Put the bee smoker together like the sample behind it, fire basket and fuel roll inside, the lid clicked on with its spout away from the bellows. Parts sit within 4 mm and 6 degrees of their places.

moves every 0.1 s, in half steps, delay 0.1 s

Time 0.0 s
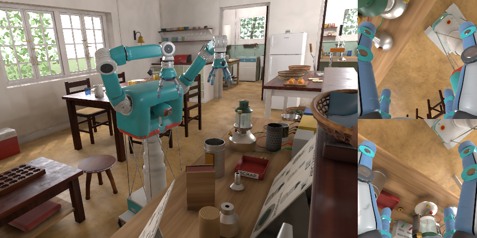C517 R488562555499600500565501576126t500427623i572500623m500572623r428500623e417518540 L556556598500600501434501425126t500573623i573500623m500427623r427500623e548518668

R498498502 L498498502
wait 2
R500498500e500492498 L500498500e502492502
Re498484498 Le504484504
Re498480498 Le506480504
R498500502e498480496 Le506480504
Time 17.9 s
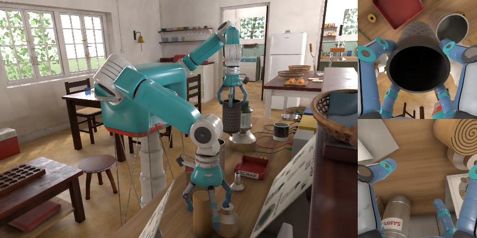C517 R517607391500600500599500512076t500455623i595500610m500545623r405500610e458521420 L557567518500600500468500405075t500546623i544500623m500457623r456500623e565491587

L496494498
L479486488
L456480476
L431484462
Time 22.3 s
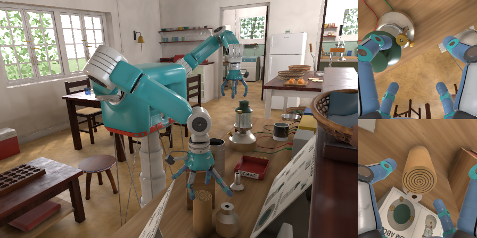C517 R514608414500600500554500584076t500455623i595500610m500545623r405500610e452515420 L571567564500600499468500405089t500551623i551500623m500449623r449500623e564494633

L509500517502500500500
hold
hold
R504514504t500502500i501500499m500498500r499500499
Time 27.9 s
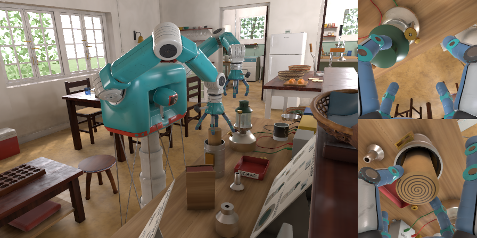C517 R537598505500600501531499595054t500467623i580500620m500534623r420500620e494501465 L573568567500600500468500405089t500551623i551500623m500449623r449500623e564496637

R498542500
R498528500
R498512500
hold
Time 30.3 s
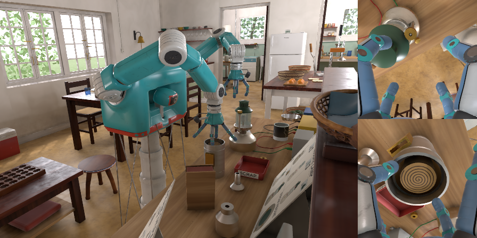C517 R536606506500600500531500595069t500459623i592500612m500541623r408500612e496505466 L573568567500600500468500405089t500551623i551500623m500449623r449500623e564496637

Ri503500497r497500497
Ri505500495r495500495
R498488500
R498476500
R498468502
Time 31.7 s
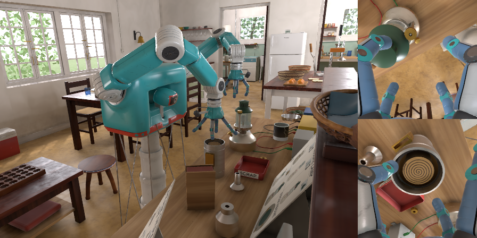C517 R536599506500600500531500595075t500456624i591500613m500544624r409500613e494501465 L573568567500600500468500405089t500551623i551500623m500449623r449500623e564496637

Rt500474500i483500510m500525501r517500510
Ri484500508m500523498r516500508
hold
Rt500495498m500506498
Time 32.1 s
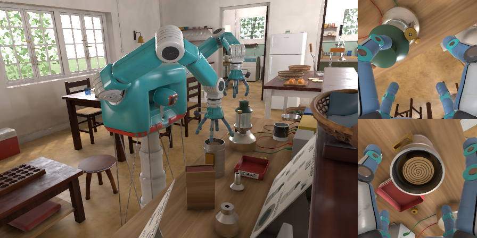C517 R536599506500600500531500595126t500430624i574500622m500571624r426500622e494501465 L573568567500600500468500405089t500551623i551500623m500449623r449500623e564496637

Rt500497499
hold
R493498489500496500500t500510500i491500500m500492500r509500500 L505498512500496500500t500508500i508500500m500492500r492500500
R487498467500490500500t500512500i487500500m500488500r513500500 L515500533500492500500t500513500i514500500m500486500r486500500
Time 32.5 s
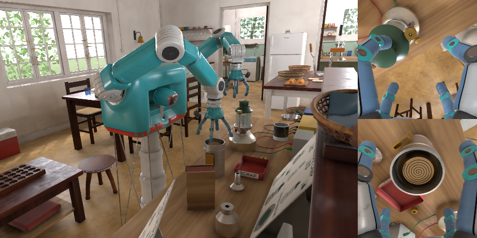C517 R536599505500600500530500595126t500430624i571500623m500570623r429500623e494501465 L573568568500600500469500405093t500553623i553500623m500447623r447500623e564497638

R477496440500478500500t500511500i488500500m500488500r512500500 L525498560500484500500t500513500i513500500r487500500
R469494417500464500500t500502500i499500500m500499500r501500500 L536490581500474500500
R462492405500454500500t500502501i493500502m500494502r507500502 L543484592500466500500
R460490402500446500500t500499500i497500500m500497500r503500500 L544480594500460500500
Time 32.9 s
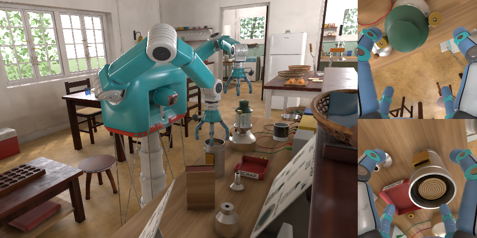C517 R531599491500600500511500599109t500439624i562500623m500562624r438500623e488501455 L579567581500600500483500401117t500566623i565500623m500435623r435500623e560502648

R462490401498442500500t500501499m500497499 L544478596500456500500
R462494401498440500500t500501499i503500499m500502499r497500499 L544478596500454500500
R462496403498440502500t500504500i496500500m500497500r504500500 L544484596502452500500
R462500403500442502500t500502500i500500499m500500499r500500499 L544494596502450500500
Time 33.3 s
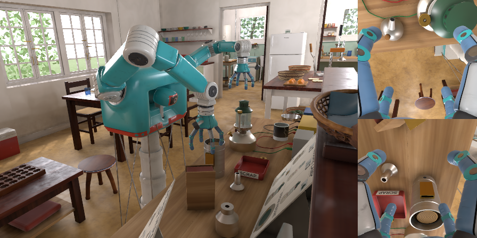C517 R524597470500600500468500595104t500441623i559500623m500559623r441500623e474502438 L589563602500600499516499401118t500566623i565500623m500435623r435500623e552512663

R464504403500446500500t500503500i495500500m500495500r505500500 L543514590502448500500
R463508407500452500500t500499500i502500500m500501500r498500500e437518459 L537540581502446500500
R470510421498464500500t500499500i502500500r498500500 L527566562502446500500
R480510446498478500500m500502500 L517588540500448498500
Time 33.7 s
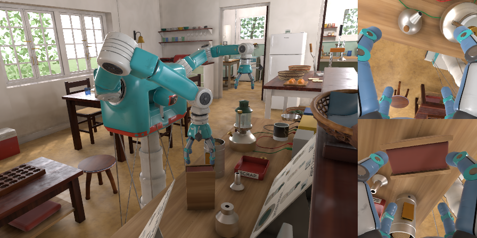C517 R516599447500600500434500575101t500442623i557500623m500557623r443500623e457507425 L599571621499600500557500418118t500566623i565500623m500435623r435500623e546520671

R488506471500490500500 L508600519500450498500
R495502490 L503602508502450498500
R498498498 L502602502502454498500
L500604502500458500500
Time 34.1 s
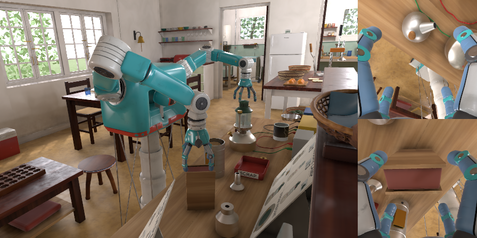C517 R514601443500600501430500572102t500442623i558500623m500557623r442500623e455509423 L600590624500600500581500441118t500566623i565500623m500435623r435500623e546520671

L498602502500462500500
L498600502500466498500e536508477
L500582500500474498500e534512477
L498562502500482498500
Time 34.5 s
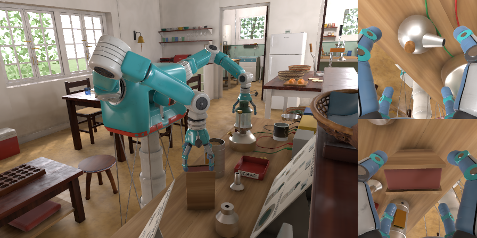C517 R514601443500600500430500572102t500442623i558500623m500558623r442500623e455509424 L600612624500600500593500464118t500566623i565500623m500435623r435500623e553520666

L500534500
L498510502498498500500
L498500502
hold
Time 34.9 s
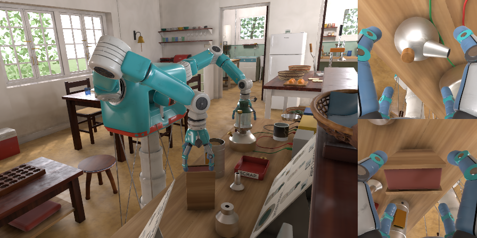C517 R514601443500600500430500572102t500442623i558500623m500558623r442500623e455509424 L600619624500600500595500470118t500566623i565500623m500435623r435500623e557521663

hold
R506516504498498500500t500510500i492500500m500492500r508500500
R511532507498496500500t500513500i488500500m500489500r512500500
R509536507i488500500m500489500r512500500
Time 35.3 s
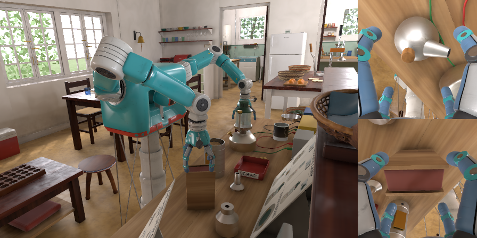C517 R516604444500600500429500571088t500450624i552500623m500552623r448500623e458511424 L600619624500600500595500470118t500566623i565500623m500435623r435500623e557521663

R504528502t500506500i488500500m500488500r512500500
R498516500t500492500i499500500m500499500r502500500
Rt500503499i485500498m500486498r516500498
Rt500517497i471500493m500472493r530500493
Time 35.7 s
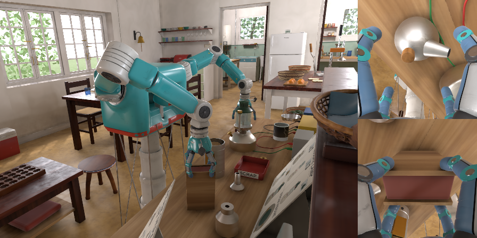C517 R516608444500600500429500571084t500450624i547500623m500547623r453500623e460513424 L600619624500600500595500470118t500566623i565500623m500435623r435500623e557521663

Rt500526495i460500487m500461487r538500487
R498496500m500462488r536500488
R498486500
R500472504
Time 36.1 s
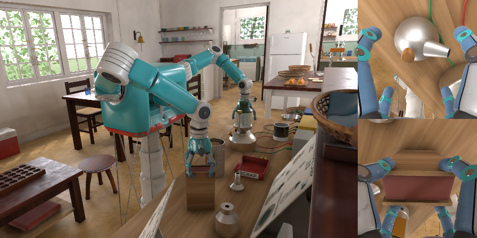C517 R516608444500600500429500571078t500453623i545500623m500544623r458500622e459513424 L600619624500600500595500470118t500566623i565500623m500435623r435500623e557521663

R501454514500508500500
R500444528500518500500
R499446542500528500500e501462518
R500456552500534500500e508462523
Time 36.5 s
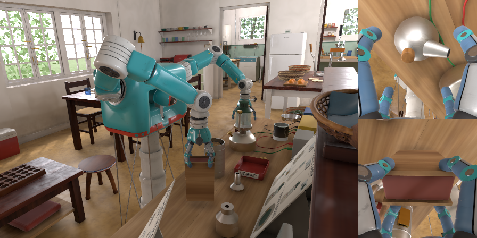C517 R516598449500600500438500579078t500453623i545500623m500544623r458500622e458506426 L600619624500600500595500470118t500566623i565500623m500435623r435500623e557521663

R499466558500536500500e514468523
R499474560502536500500e518474524
R499480562502536500500
R499484564500534500500
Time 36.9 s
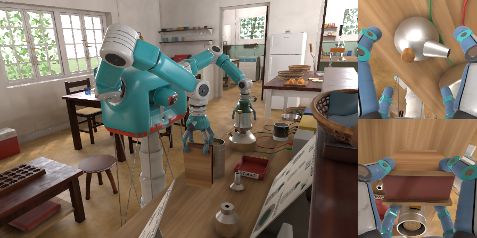C517 R516593462500600500462500592078t500453623i545500623m500544623r458500622e462500431 L600619624500600500595500470118t500566623i565500623m500435623r435500623e557522663

R499490556500526500500
R501498542500518500500
R500500524m501464488
Rm501464488
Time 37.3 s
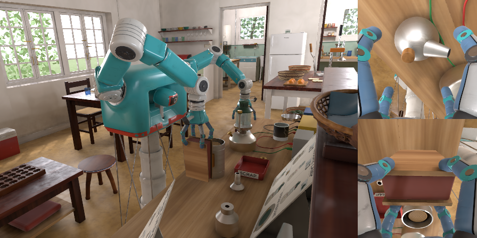C517 R516592471500600500475500597078t500453623i545500623m500544623r458500622e467498436 L600619624500600500595500470118t500566623i565500623m500435623r435500623e557522663

Rm501463488
R498496500m501463488
R500496504m502463488
R512496521m502464488
R525498540500498498500m502464488
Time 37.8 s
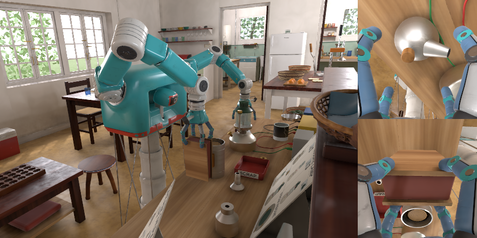C517 R517592473500600500475500597078t500453623i545500623m500544623r458500622e468498437 L600619624500600500595500470118t500566623i565500623m500435623r435500623e557522663

R530500549m502464488
R527500542500498500500m502463488
R519500534502498500500m502463488
R516502527m502463488
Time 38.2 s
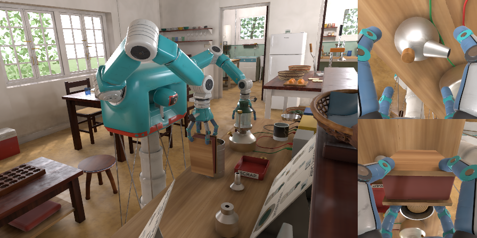C517 R522593481500600500474500596078t500453623i545500623m500544623r458500622e475498442 L600619624500600500595500470118t500566623i565500623m500435623r435500623e557522663

R508510519i461501487m502464488
R503516508i461501487m502464488
R500520502i461501487m502463488
R500518500i461501487m502463488
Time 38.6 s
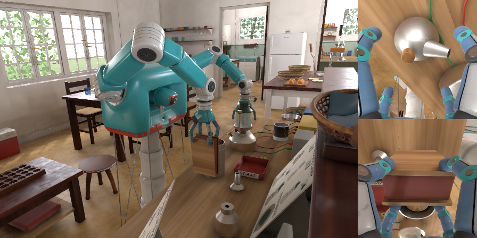C517 R524597484500600501473499596078t500453623i545500623m500544623r458500622e479501444 L600619624500600500595500470118t500566623i565500623m500435623r435500623e557522663

R498510500i461501487m503463488
Ri461501487m503463488
Ri461501487m503463488r535501488
Rt500523496i461501487m503463488r535501488
R500500502t500522497i463501489m503465490r533501490
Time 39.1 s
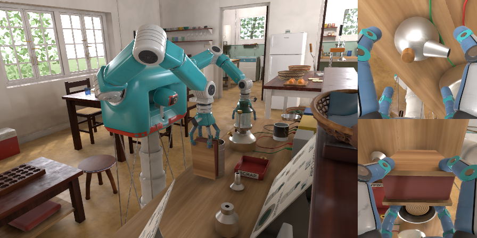C517 R524598484500600501473499596078t500453623i545500623m500544623r458500622e480502444 L600619624500600500595500470118t500566623i565500623m500435623r435500623e557522663

R500516502t500520497i466501490m503467491r531501491
R500532500t500518498i467501491m503469492r529501492
R500534500t500517498i468501492m503470492r528501492
R498530500t500513499i476501495m503477495r521501495
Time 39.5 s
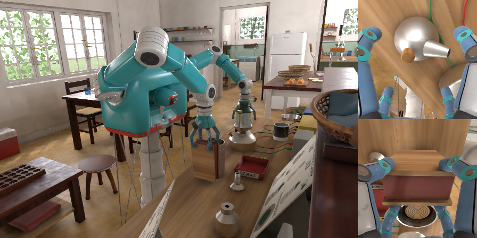C517 R524602484500600501473499596078t500453623i545500623m500544623r458500623e482504444 L600619624500600500595500470118t500566623i565500623m500435623r435500623e557522663

R498522500498500500500t500505500i492500499m501492499r508500499
R498512500t500499500i501500500m500501500r499500500
R500504502t500498500i502500500m500502500r498500500
Rt500497500i503500500m500502500r498500500
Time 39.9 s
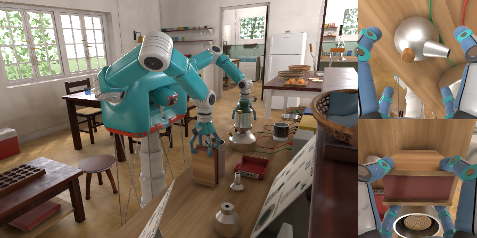C517 R524608484500600500473500596082t500451623i547500623m500546623r456500623e485507445 L600619624500600500595500470118t500566623i565500623m500435623r435500623e557522663

Rt500497500i503500500m500503500r497500500
Rt500489500i512500500m500513500r485500500
Rt500488499i513500500m500513500r485500500
Rt500494500i509500500m500509500r490500500
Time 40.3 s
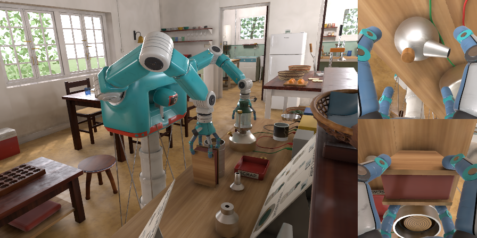C517 R524608484500600500473500596097t500443623i555500623m500554623r447500623e485507445 L600619624500600500595500470118t500566623i565500623m500435623r435500623e557522663

Rt500501500i502500500m500503500r497500500
Ri499500500
Ri498500500 L500504500
L500526502
L500550504502498500500
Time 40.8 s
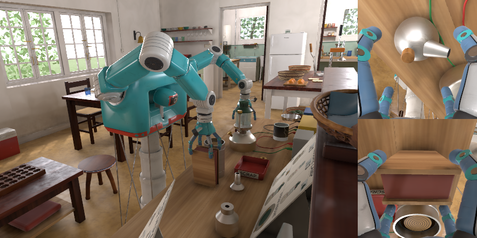C517 R524608484500600500473500596105t500441623i559500623m500559623r441500623e485507445 L600620624500600500595500470118t500566623i565500623m500435623r435500623e558522662

L500576504e536530473
L500586502500498498500
L498574502
L500552500t500493500i495500500m500506500r505500500
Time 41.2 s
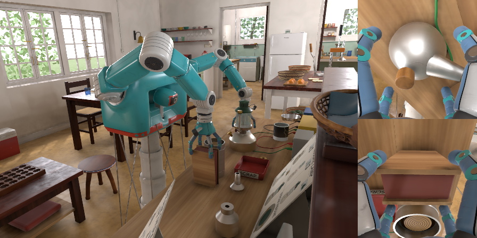C517 R524608484500600500473500596105t500441623i559500623m500559623r441500623e485507445 L600637624500600500596500471118t500566623i565500623m500435623r435500623e566529656

L498536502t500487500i488500500m500512500r512500500
L498522502500498500500m500512500
L500508500t500493500i490500500m500505500r510500500
Lt500506500i501500500m500499500r499500500
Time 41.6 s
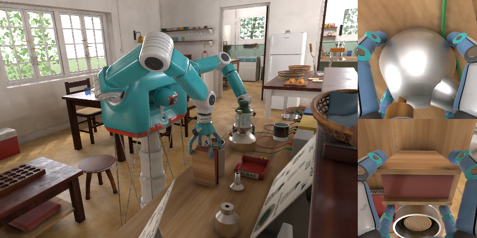C517 R524608484500600500473500596105t500441623i559500623m500559623r441500623e485507445 L600644624500600500596500472099t500556623i556500623m500444623r443500623e568532654

Lt500500501i490500501m500512501r510500501
Lt500489501i476500499m500525499r524500499
Lt500477500i463500495m500537495r537500495
Lt500479499i464500494m500536494
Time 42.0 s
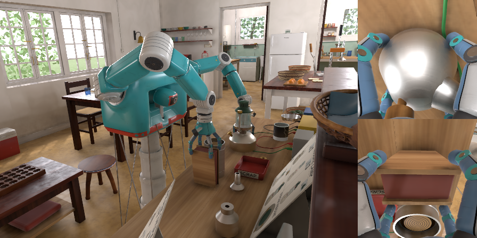C517 R524608484500600500473500596105t500441623i559500623m500559623r441500623e485507445 L600644624500600500596500472095t500556624i554500623m500447623r446500623e568532654

Lm500535494
hold
L500500502r536500494
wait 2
R500470500 L500488500
R496440500 L500472500500502500500
R485414493 L498450500500510500500
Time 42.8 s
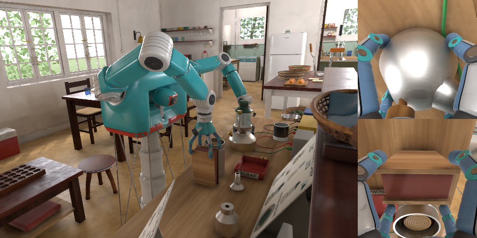C517 R524604484500600500473500596105t500441623i559500623m500559623r441500623e482503445 L600643624500600500596500472095t500556624i553500623m500447623r446500623e567531655

R469406481e437446481 L496430502500520500500
R447422464e420452469 L498406500500534500500
R426454448e409470456 L498392500500544500500
R413484437e406488450 L498384498500554500500
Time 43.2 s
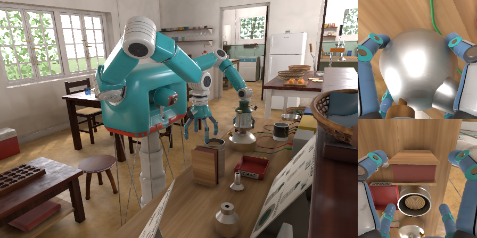C517 R518589480500600500473500596105t500441623i559500623m500559623r441500623e471495441 L600630624500600500591500458095t500556624i553500623m500447623r446500623e561526660

R411506435e408502450 L498384498500560502500
R413524437e413514455 L498384500500566502500
R420534443e421522459 L496386498500570502500
R441530459e444520471 L493386493500574500500
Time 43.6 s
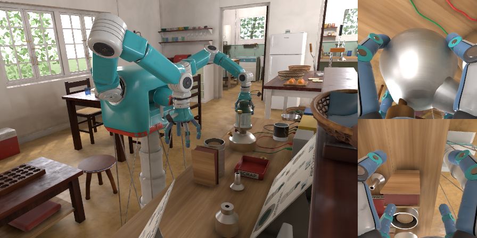C517 R498590464500600500473500596105t500441623i559500623m500559623r441500623e446496428 L600602624500600500559500419095t500556624i553500623m500447623r446500623e549520669

R462522473e467514483 L487388489498578500500
R483512489 L479394482500580502500
R494502498 L472398476500580502500
L465406467500580500500
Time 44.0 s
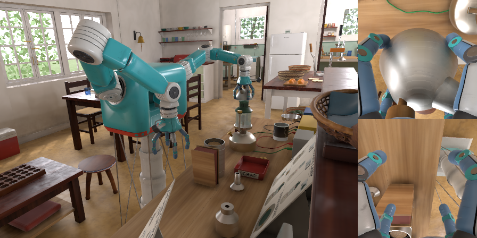C517 R491595459500600500473500596105t500441623i559500623m500559623r441500623e442498425 L597579621500600500505500400095t500556624i553500623m500447623r446500623e544518672

L457416458500580500500
L448428450500580502500
R500498500 L445440441500580502500
L441452433500580500500
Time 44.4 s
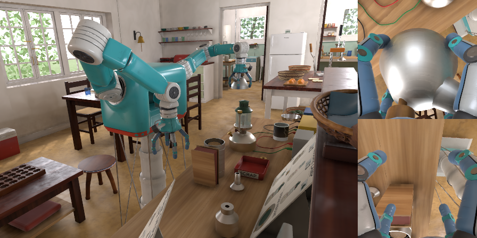C517 R491594459500600500473500596105t500441623i559500623m500559623r441500623e442498425 L587562611500600500448500415095t500556624i553500623m500447623r446500623e545516670

L440466427500580500500
L440480423500580502500
L440490419500580502500
L445500415498578500500e542472447
